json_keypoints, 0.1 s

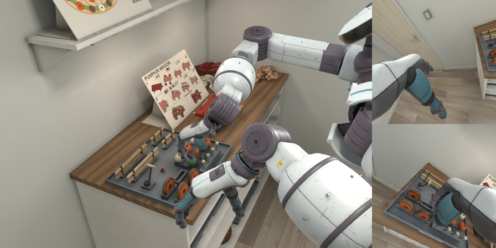R 612 217 141, 0 0 -100, 100 2 0, 23, tips 21 36 153, 33 80 155, 9 80 154. L 379 539 268, 1 0 -100, -83 -56 -1, 119, tips 21 14 152, 30 -130 154, 6 -130 154. Base. Camera 119 1052 897, 44 -72 -53, -87 -49 -6
{"right": {"points": [612.2, 217.6, 260.6, 590.0, 216.6, 140.6, 633.4, 217.6, 140.5], "thumb": [21.1, 36.1, 153.1], "index": [33.3, 79.9, 155.1], "middle": [8.8, 80.0, 154.4]}, "left": {"points": [378.3, 538.8, 388.0, 321.5, 499.9, 267.7, 436.5, 577.9, 268.4], "thumb": [21.5, 13.7, 151.9], "index": [29.9, -129.6, 153.6], "middle": [5.8, -130.1, 154.5]}, "base": [0.0, 0.0, 0.000]}

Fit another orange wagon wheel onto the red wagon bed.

{"right": {"points": [614.0, 217.1, 235.6, 592.2, 216.4, 115.6, 635.8, 217.3, 115.6], "thumb": [21.0, 36.1, 153.1], "middle": [8.8, 79.6, 154.4]}, "left": {"points": [377.8, 538.3, 388.8, 321.1, 499.3, 268.4, 436.2, 577.4, 269.2]}}
